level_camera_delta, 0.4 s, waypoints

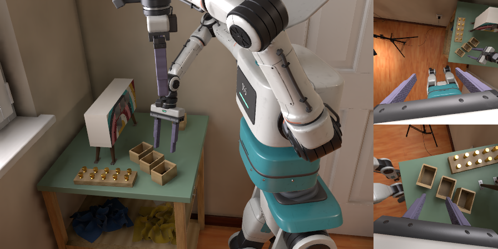R -115 786 1208, -13 97 -23, -87 0 49, 65. L -76 355 860, 0 100 0, -11 0 99, 128. Base. Camera 1630, -2 49 87, 100 4 0

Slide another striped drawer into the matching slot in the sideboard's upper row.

R468509505493519506500 L500500500 B500500500
